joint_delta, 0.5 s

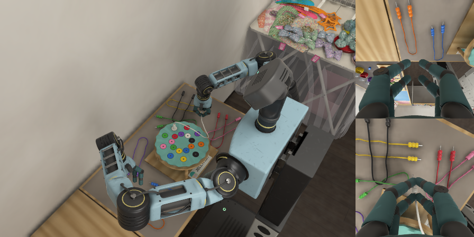R joints 62 54 -79 117 -117 91 40, 413 -210 109, 6 -12 -99, -92 -39 0, 0, tips 19 -2 132, 19 7 133, -19 8 132, -19 -4 132. L joints 115 62 -126 102 -67 95 -56, 379 320 211, -43 0 -90, 1 -100 0, 14, tips 19 15 131, 19 -15 131, -19 -15 131, -19 15 131. Torso joints 752. Base. Camera -92 681 1360, 36 -49 -79, -80 -60 0

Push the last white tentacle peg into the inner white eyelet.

R499499499500499500502500t500522486i500464475m500468479r500531478 L500500500500500500500501t500500500i500500500m500500500r500500500 B500500500
